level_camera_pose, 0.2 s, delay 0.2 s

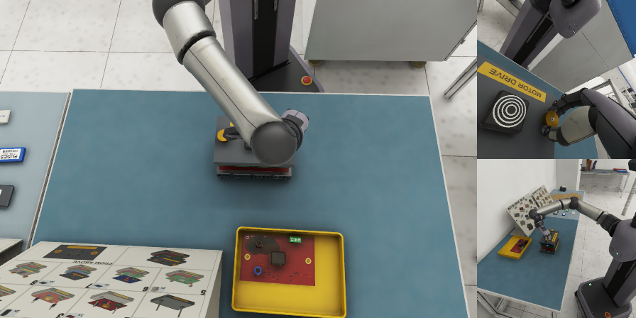R 70 655 303, 0 100 0, 50 0 87, 20, tips 12 23 104, 20 56 105, 5 56 105, -8 34 52. Base. Camera 775, -4 93 36, 100 5 0
R518664326500600500550500587020t500500500i500500500m500500500r500500500 B500500500

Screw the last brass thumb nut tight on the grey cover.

R517664326500600499597501523004t504516495i499491498m499493497r500500497
